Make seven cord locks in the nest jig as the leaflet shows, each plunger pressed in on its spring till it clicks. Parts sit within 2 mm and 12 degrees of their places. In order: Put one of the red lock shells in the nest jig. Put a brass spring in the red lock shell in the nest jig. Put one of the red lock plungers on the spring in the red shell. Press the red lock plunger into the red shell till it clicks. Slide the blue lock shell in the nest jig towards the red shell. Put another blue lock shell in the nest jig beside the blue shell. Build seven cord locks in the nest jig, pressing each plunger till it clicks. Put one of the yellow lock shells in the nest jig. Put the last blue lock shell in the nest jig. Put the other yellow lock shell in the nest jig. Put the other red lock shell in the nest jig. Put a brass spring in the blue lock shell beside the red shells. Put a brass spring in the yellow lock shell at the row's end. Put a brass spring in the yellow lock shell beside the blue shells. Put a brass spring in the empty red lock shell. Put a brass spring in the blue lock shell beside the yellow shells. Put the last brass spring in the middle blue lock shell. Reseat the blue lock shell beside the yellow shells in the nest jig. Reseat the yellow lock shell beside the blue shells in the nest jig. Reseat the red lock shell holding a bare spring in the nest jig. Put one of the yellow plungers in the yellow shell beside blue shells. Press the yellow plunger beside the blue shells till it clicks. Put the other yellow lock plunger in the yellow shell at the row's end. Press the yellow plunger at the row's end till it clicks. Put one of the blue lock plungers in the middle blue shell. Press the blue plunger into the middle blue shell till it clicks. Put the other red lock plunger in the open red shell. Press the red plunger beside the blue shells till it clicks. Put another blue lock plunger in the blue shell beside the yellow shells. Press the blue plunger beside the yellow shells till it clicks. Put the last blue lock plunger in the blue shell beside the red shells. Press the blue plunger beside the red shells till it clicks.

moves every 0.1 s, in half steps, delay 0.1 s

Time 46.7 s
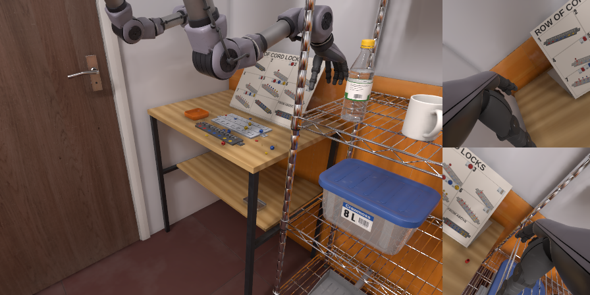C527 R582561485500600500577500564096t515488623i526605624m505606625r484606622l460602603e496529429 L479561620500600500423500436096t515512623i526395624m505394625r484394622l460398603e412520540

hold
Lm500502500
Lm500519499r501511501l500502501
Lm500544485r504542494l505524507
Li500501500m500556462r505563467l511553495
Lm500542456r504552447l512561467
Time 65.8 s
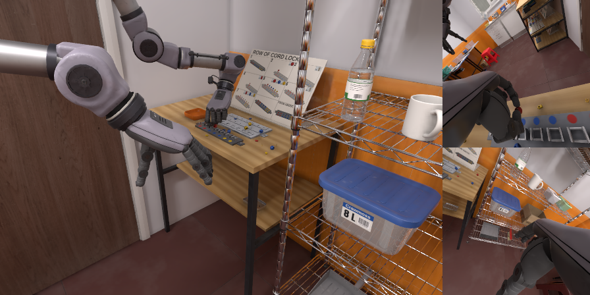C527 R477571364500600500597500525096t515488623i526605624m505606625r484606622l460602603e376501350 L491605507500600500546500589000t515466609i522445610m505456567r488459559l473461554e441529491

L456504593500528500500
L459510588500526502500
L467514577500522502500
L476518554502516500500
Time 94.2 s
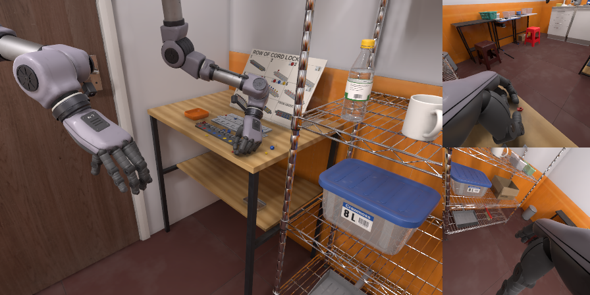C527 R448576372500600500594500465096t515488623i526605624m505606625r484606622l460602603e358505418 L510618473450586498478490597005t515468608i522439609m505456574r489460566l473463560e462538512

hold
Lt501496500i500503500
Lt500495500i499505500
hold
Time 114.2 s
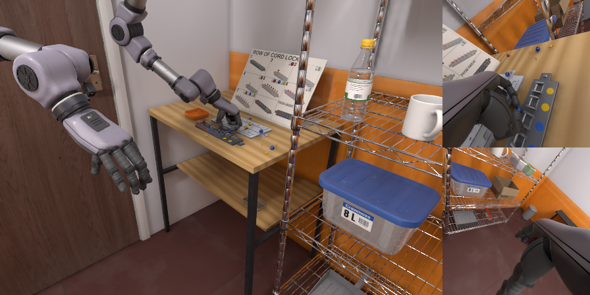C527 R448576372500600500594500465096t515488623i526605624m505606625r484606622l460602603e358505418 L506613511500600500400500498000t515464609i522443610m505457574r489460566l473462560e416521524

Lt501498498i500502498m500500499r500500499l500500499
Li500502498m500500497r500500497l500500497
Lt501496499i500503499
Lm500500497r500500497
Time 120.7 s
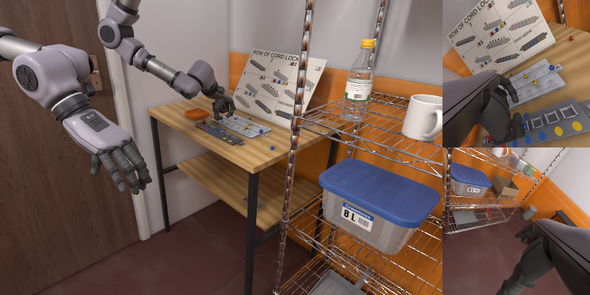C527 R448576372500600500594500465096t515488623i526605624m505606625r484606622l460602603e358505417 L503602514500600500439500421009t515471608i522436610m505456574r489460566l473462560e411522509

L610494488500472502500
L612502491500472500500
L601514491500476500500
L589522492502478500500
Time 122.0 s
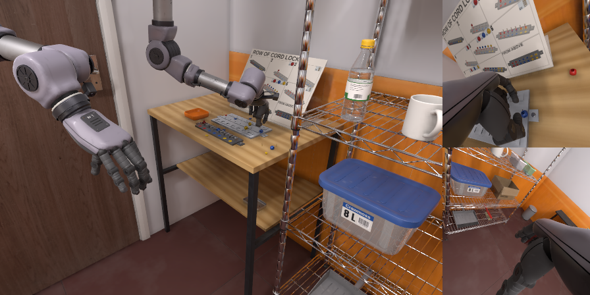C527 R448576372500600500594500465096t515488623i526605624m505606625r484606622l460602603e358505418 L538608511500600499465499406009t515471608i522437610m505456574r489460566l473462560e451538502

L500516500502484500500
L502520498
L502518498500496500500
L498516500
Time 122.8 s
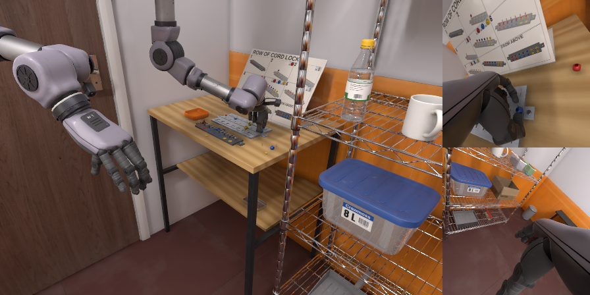C527 R448576372500600500594500465096t515488623i526605624m505606625r484606622l460602603e358505418 L537613510500600500472500404009t515471608i522437610m505456574r489460566l473462560e454539500

hold
Lt500497500i500502500
Lt500494500i499505500
hold
Li499505500
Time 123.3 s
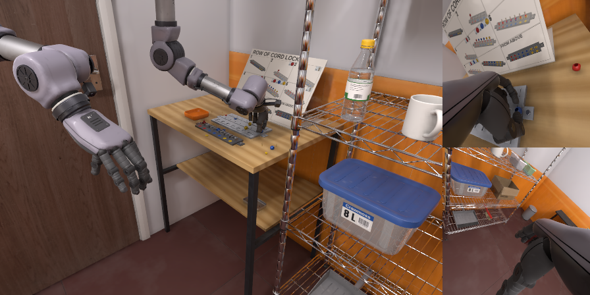C527 R448576372500600500594500465096t515488623i526605624m505606625r484606622l460602603e358505418 L538613510500600500472500404004t515467608i522440610m505456574r489460566l473462560e454539500

Lt500498500i499505500
Lt500498500i499505500
Lt500498500i499505500
Lt501500499i500502498
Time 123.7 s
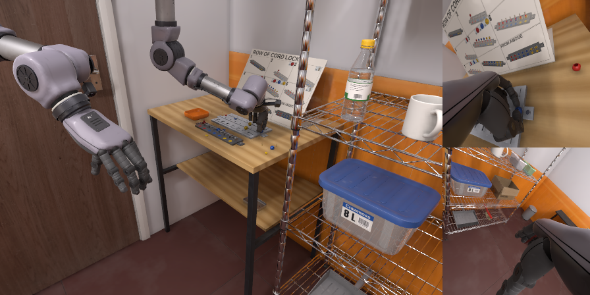C527 R448576372500600500594500465096t515488623i526605624m505606625r484606622l460602603e358505417 L538613511500600500472500404000t515465609i522444611m505456574r489460566l473462560e454539500

Lt501498498i500503497m500500497r500500497l500500498
hold
Lt501495498i500504499m500500497r500500497l500500497
Lm500500497r500500497
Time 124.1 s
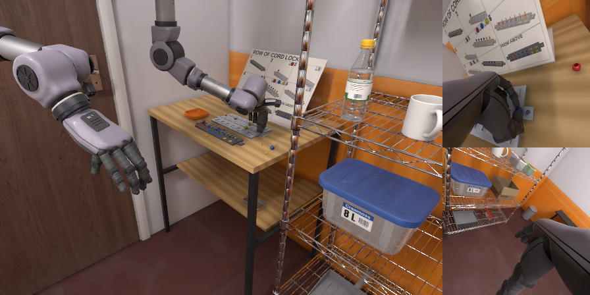C527 R448576372500600500594500465096t515488623i526605624m505606625r484606622l460602603e358505417 L538613510500600500472500404000t515466608i522445609m505456571r489460563l473462558e454539500

Lm500500497l500500498
Li500505497m500500497r500499497l500500498
L500488500
L496476501
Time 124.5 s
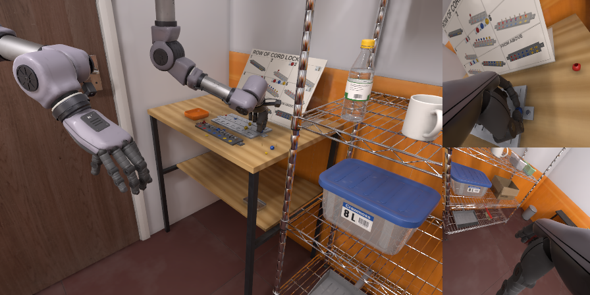C527 R448576372500600500594500465096t515488623i526605624m505606625r484606622l460602603e358505417 L538613510500600500472500404000t515465608i522445611m505456568r489459560l473462555e454539500

L479464504500504500500m500500499l500499499
L457460510500510500500
L432466516500518500500
L413476520500524500500
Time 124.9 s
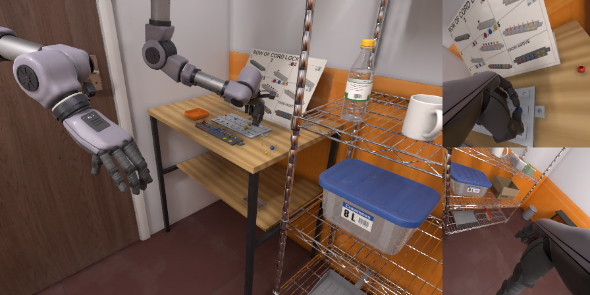C527 R448576372500600500594500465096t515488623i526605624m505606625r484606622l460602603e358505417 L532606512500600500467500405000t515465609i522445610m505456567r488459559l473462554e448538502

L400486522500526500500
L396492523500528500500
L400500522500528500500
L403508520500526500500
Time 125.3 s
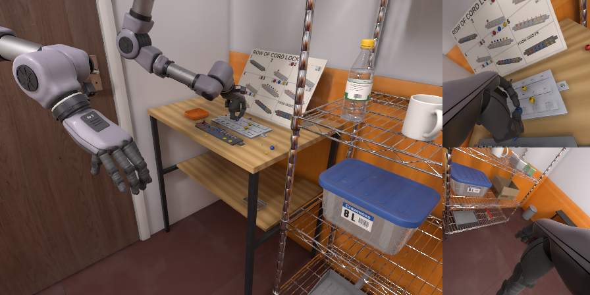C527 R448576372500600500594500465096t515488623i526605624m505606625r484606622l460602603e358505417 L512603516500600500450500413000t515466609i522445610m505456567r488459559l473461554e425531508

L406516521498524500500
L419520517498522500500
L444524514500516500500
L466526508500510500500
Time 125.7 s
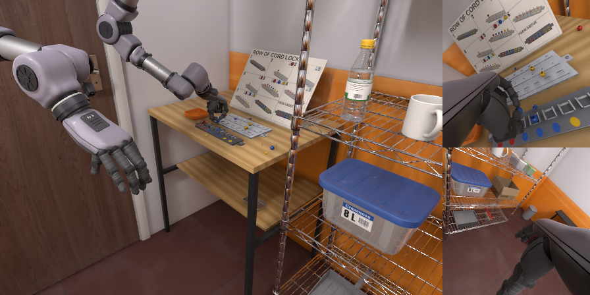C527 R448576372500600500594500465096t515488623i526605624m505606625r484606622l460602603e358505417 L494606520500600500436500423000t515466609i522445610m505456567r488459559l473461554e409519515

L483518503
L494510501
hold
hold
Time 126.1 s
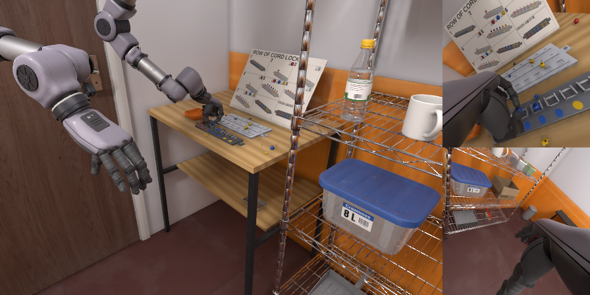C527 R448576372500600500594500465096t515488623i526605624m505606625r484606622l460602603e358505418 L490609521500600500434500425000t515466609i522445610m505456567r488459559l473461554e407517516

hold
hold
L500506500
L500510502
L500512502
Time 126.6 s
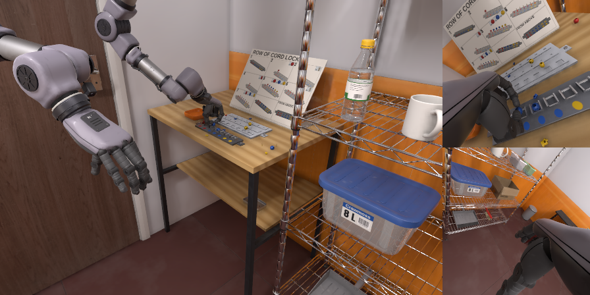C527 R448576372500600500594500465096t515488623i526605624m505606625r484606622l460602603e358505418 L491610521500600500434500425000t515466609i522445610m505456567r488459559l473461554e407518516

L500512500
L500512500
L500510500
L500508500
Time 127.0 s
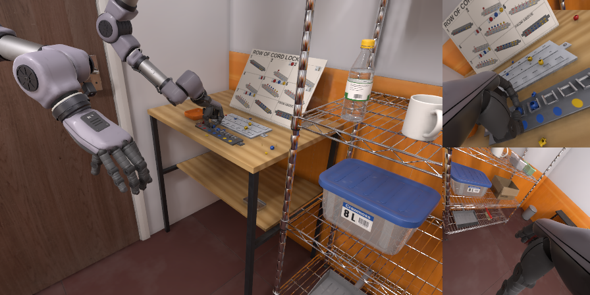C527 R448576372500600500594500465096t515488623i526605624m505606625r484606622l460602603e358505418 L491613521500600500434500425000t515466609i522445610m505456567r488459559l473461554e408519516

L500506500
L500504500t500497499i500503498
L500500500t500499500i500501500
Lt500501500i500499500
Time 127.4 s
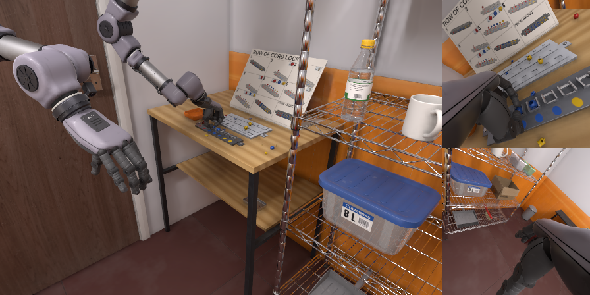C527 R448576372500600500594500465096t515488623i526605624m505606625r484606622l460602603e358505418 L491613521500600500434500425000t515466609i522445610m505456567r488459559l473461554e409519516

hold
Lt500502500i500498500
Lt500503500i500495500m500500503r500501502l500500502
Lt500504500i500493500m500500505r500501504l500501503
Lt500502500m500500506r500501505l500501504
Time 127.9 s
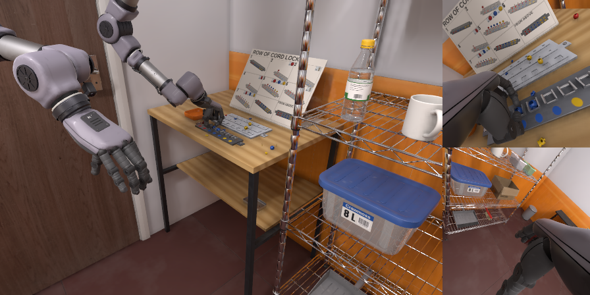C527 R448576372500600500594500465096t515488623i526605624m505606625r484606622l460602603e358505418 L491613521500600500434500425004t515468609i522442610m505456568r489459560l473462555e409519516

L500498500i500498500r500500504l500501503
L500494500r500500503l500500502
L500486500m500500501
L500480500m500500501l500500501
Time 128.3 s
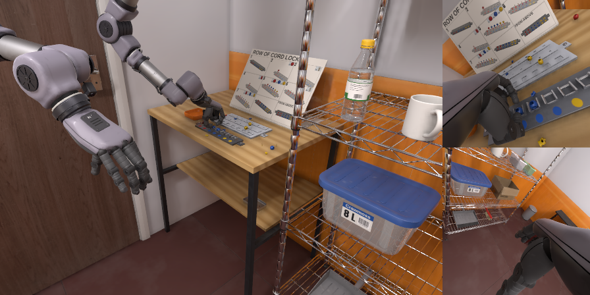C527 R448576372500600500594500465096t515488623i526605624m505606625r484606622l460602603e358505417 L491613521500600500434500425007t515470609i522438610m505456573r489460565l473462559e409519516

L500480500
L500482500
L500488500
hold
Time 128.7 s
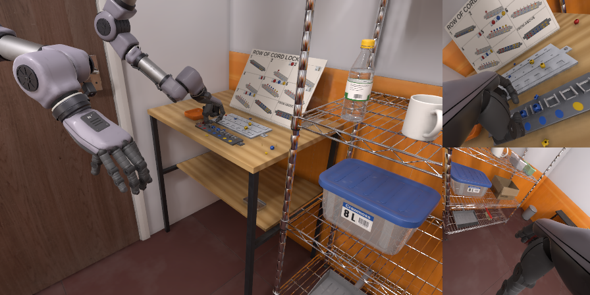C527 R448576372500600500594500465096t515488623i526605624m505606625r484606622l460602603e358505417 L491609521500600500434500425007t515470609i522438610m505456574r489460566l473463560e407517516

hold
L500498500
L502488498500502500500
L507478493500506500500t500501500i500498500
L524474480500520500500
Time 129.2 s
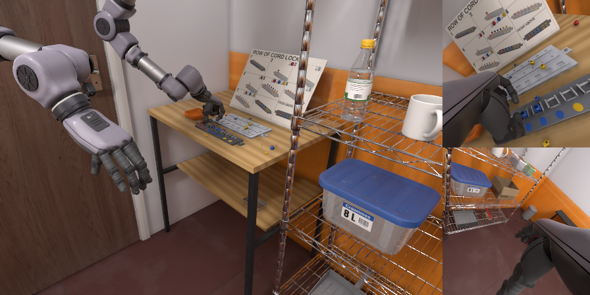C527 R448576372500600500594500465096t515488623i526605624m505606625r484606622l460602603e358505417 L491607521500600500434500425007t515470609i522438610m505456574r489460566l473463560e406517516

L544478463500536500500
L564482451500550500500
L574488443500558500500
L576492441500562500500
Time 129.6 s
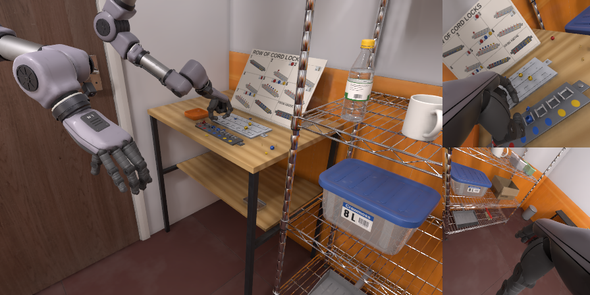C527 R448576372500600500594500465096t515488623i526605624m505606625r484606622l460602603e358505418 L499603514500600500418500443009t515470609i522437610m505456574r489460566l473463560e408518515

L574496441500562500500
L574496441498560498500
L572498442498558500500
L572502444500558500500
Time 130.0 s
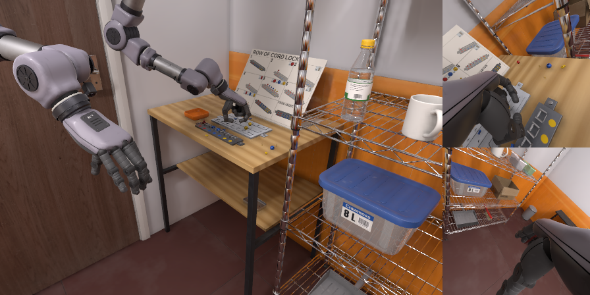C527 R448576372500600500594500465096t515488623i526605624m505606625r484606622l460602603e358505418 L515602502500600500402500483009t515470609i522436610m505456574r489460566l473463560e416525512

L572506444500560500500
L572508442500560500500
L574510441500562500500
L572516442500560500500
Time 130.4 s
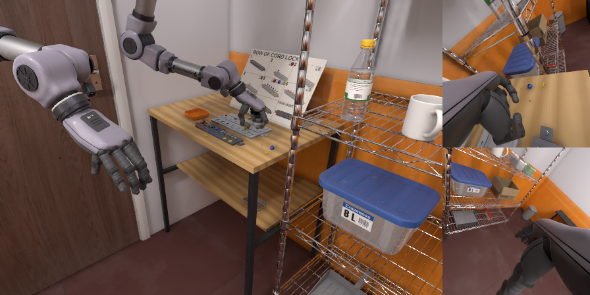C527 R448576372500600500594500465096t515488623i526605624m505606625r484606622l460602603e358505418 L531603488500600500405500530009t515470609i522436610m505456574r489460566l473463560e435534511

L562522453500552500500
L545526464500540502500
L531524477500524502500
L514518488500512500500
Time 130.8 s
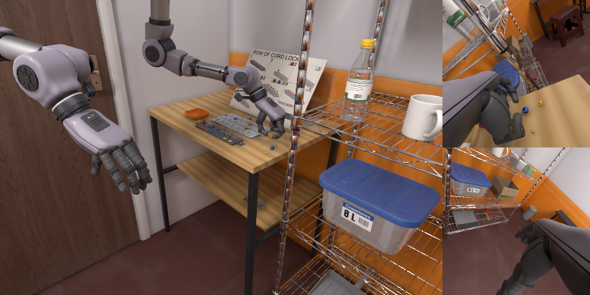C527 R448575372500600500594500465096t515488623i526605624m505606625r484606622l460602603e358505418 L543607479500600500419500558009t515470609i522436610m505456574r489460566l473463560e448537509

L503510496
hold
hold
hold
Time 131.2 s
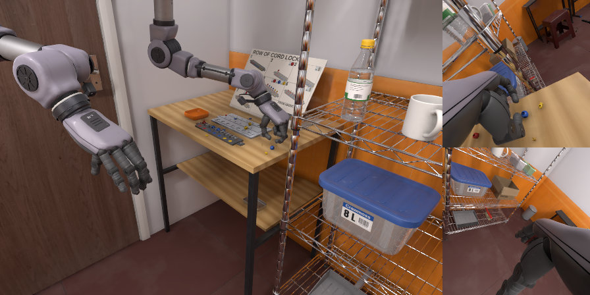C527 R448576372500600500594500465096t515488623i526605624m505606625r484606622l460602603e358505418 L544609478500600501422500563009t515470609i522436610m505456574r489460566l473463560e451538508

L500510500498508502500
L500518500498516502500
L502520502500520500500
L502518500500520500500
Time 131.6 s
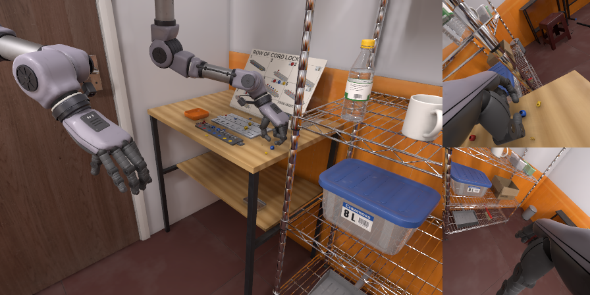C527 R448576372500600500594500465096t515488623i526605624m505606625r484606622l460602603e358505417 L544612478500600500427500568009t515470609i522436610m505456574r489460566l473463560e454538510

L500516500
L500512500500504500500
L498510500
L500506500
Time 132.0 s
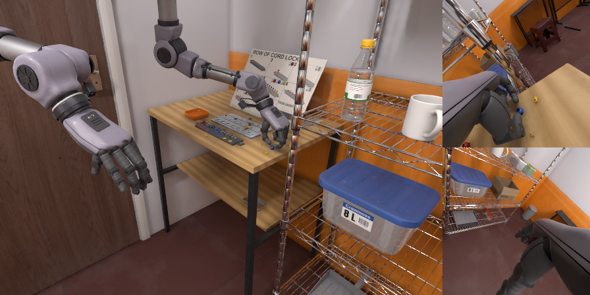C527 R448576372500600500594500465096t515488623i526605624m505606625r484606622l460602603e358505417 L544615478500600500432500573009t515470609i522436610m505456574r489460566l473463560e456538511

hold
hold
Lt501497500i500502500
Lt500494499i499506499
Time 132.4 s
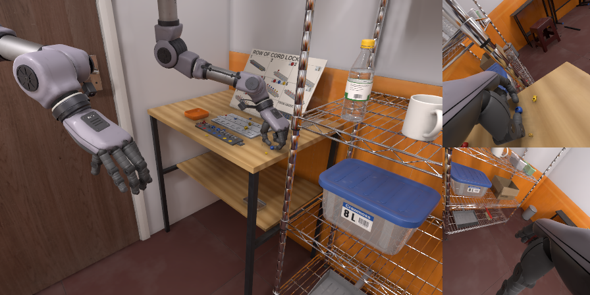C527 R448576372500600500594500465096t515488623i526605624m505606625r484606622l460602603e358505418 L544615478500600500432500573009t515470609i522436610m505456574r489460566l473463560e456538510

hold
Li500506500
Lt500498500i499505500
Li499505500
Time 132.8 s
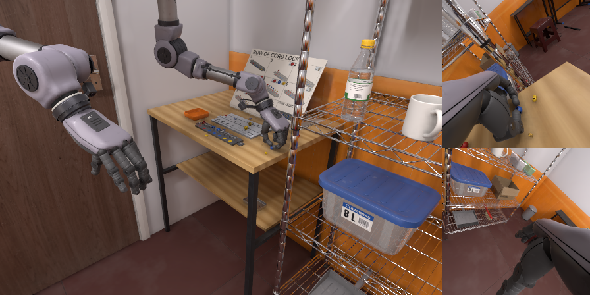C527 R448576372500600500594500465096t515488623i526605624m505606625r484606622l460602603e358505418 L544615478500600500432500573000t515465608i522443610m505456574r489460566l473463560e456538510

Lt501502500i500501499
Lt501499498i500502498m500500499r500500499l500500499
Lt501498498i500502498m500500497r500500497l500500497
Lt500496499i500503499
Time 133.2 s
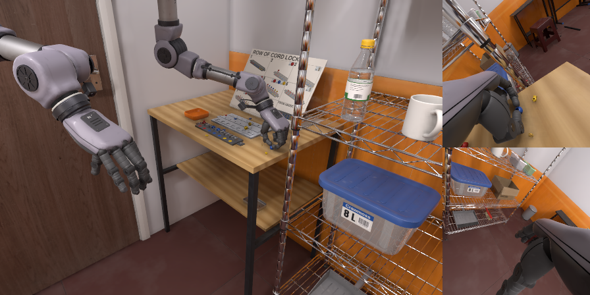C527 R448576372500600500594500465096t515488623i526605624m505606625r484606622l460602603e358505418 L544615478500600500432500573000t516466608i522445609m505456574r489460565l473463559e456538510

Lt500496499m500500497r500500497
Lm500500497r500500497l500500498
Li500504498m500500497l500500498
L500498500m500500497r500499498
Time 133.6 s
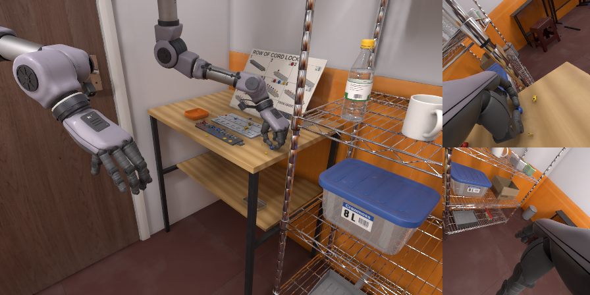C527 R448576372500600500594500465096t515488623i526605624m505606625r484606622l460602603e358505418 L544615478500600500432500573000t515466608i522445610m505456569r489460561l473463556e456538510

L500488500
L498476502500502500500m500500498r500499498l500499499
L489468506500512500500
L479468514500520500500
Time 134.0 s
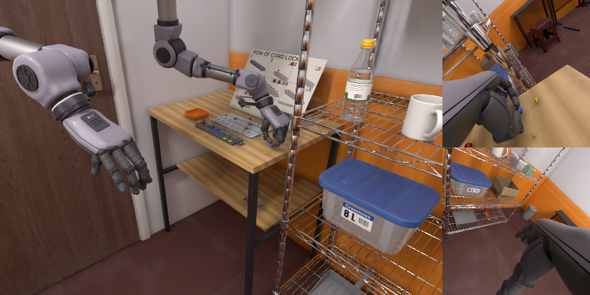C527 R448576372500600500594500465096t515488623i526605624m505606625r484606622l460602603e358505417 L544612478500600500433500574000t515466608i522445610m505456567r488459559l473462554e455538511

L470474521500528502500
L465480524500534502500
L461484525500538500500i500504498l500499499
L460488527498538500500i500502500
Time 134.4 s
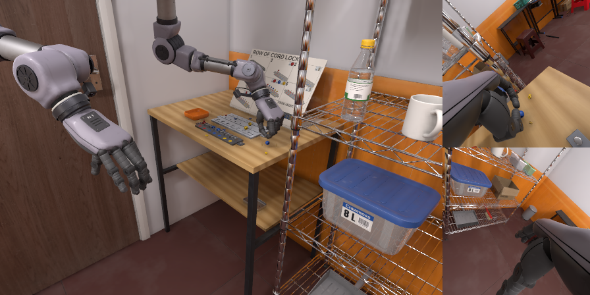C527 R448576372500600500594500465096t515488623i526605624m505606625r484606622l460602603e358505417 L538607482500600500450500587000t516463607i521449608m505456566r488459559l473462554e453536519

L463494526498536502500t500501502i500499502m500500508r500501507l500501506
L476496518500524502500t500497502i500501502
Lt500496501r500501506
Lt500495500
